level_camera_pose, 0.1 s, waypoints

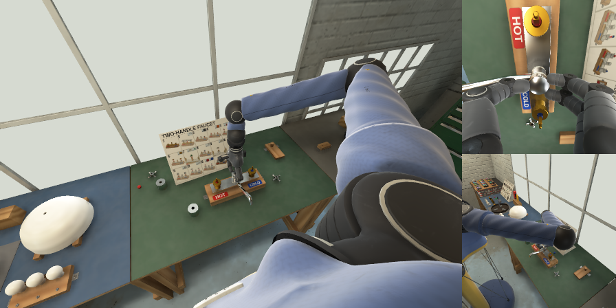R 20 724 568, 0 100 0, -29 0 96, 26, tips 0 -27 158, 15 22 161, -15 21 160. Base. Camera 846, 0 71 70, 100 0 0
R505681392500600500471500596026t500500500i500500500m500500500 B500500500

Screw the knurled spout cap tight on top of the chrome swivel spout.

R505681391500600500469500595031t500497500i500503500m500503500
